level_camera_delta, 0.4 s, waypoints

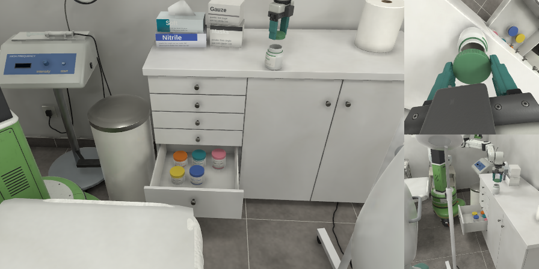R 295 492 1302, 0 100 0, -72 0 -69, 59. Camera 1205, -1 61 80, 100 1 0

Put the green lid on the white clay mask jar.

R500520497500500500490
